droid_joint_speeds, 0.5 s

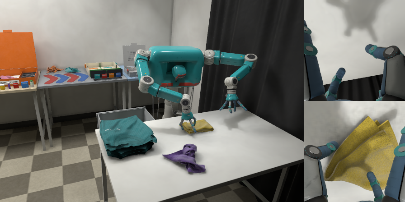R joints 67 15 -82 74 76 -64 -31, 420 25 832, -4 20 -98, -22 95 21, 77, tips 0 -45 123, 96 0 109, 0 46 123, -96 0 108. L joints 58 80 -79 126 55 -64 21, 410 355 937, 33 7 -94, -64 75 -17, 56, tips 0 35 123, 94 0 111, 0 -35 123, -93 0 112. Torso joints 526. Base. Camera 1773 -472 1615, -91 15 -39, 15 99 3

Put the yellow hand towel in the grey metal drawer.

[-0.04, -0.03, -0.02, -0.06, -0.02, 0.03, -0.03, 0.38, 0.000, 0.000, 0.000, 0.000, 0.000, 0.000, 0.000, 0.000, 0.000, 0.000, 0.000, 0.000, 0.00, 0.00, 0.00, 0.00, 0.00, 0.00, 0.00, 0.55, 0.000, 0.000, 0.000, 0.000, 0.000, 0.000, 0.000, 0.000, 0.000, 0.000, 0.000, 0.000, 0.000, 0.000, 0.000, 0.000]
